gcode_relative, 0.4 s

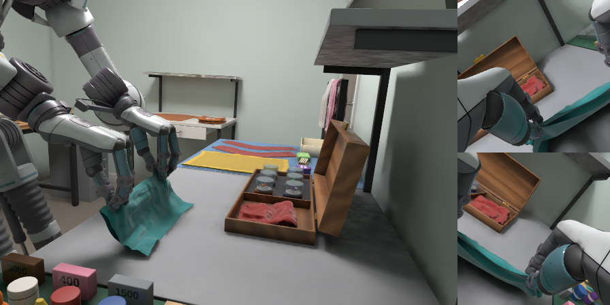R 426 -300 877, 25 -4 -97, 96 -14 25, 0, tips 21 50 154, 30 67 155, 5 61 155. L 464 -114 877, 25 -7 -97, -94 22 -26, 0, tips 21 -47 154, 31 -64 155, 6 -61 154. Camera 648 -844 1096, -3 98 -22, 100 5 6

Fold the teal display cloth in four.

T1 G91 G1 X-19.7 Y-1.0 Z-2.3 A0.1 B-0.2 C0.0 S0.0
T2 G91 G1 X-19.6 Y-1.0 Z-1.9 A0.0 B-0.6 C0.0 S0.0
